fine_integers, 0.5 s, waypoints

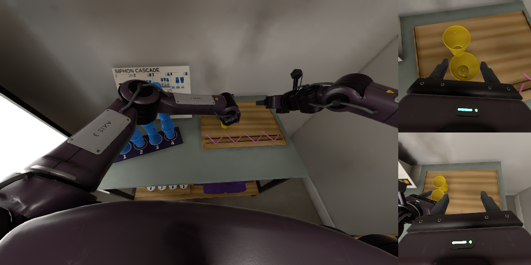R 602 -260 1005, 69 18 -70, 23 -97 -2, 77. L 635 -107 853, 65 -10 -75, -15 -99 0, 78. Base. Camera 128 4 1421, 56 5 -83, 9 -100 0
60191,-26031,100508,-27881,-3136,-11612,7746,63531,-10738,85287,28790,-2183,10898,7777,0,0,0

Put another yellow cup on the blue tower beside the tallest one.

60178,-26041,100511,-27875,-3135,-11615,7746,63530,-10737,85009,28827,-2060,10909,7477,-3,-8,-2
